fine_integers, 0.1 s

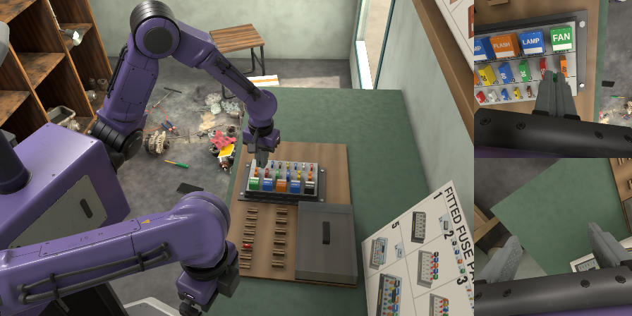R 489 2 293, 0 0 -100, 0 100 0, 94. L 330 502 104, -1 0 -100, -100 -2 1, 4. Base. Camera 701 -223 905, -39 61 -69, 88 47 -7
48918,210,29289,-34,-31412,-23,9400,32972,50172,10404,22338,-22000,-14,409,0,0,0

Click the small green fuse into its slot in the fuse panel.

48925,219,29283,-34,-31412,-15,9400,32100,53460,9227,24584,-19527,4,8,19,-2,-1
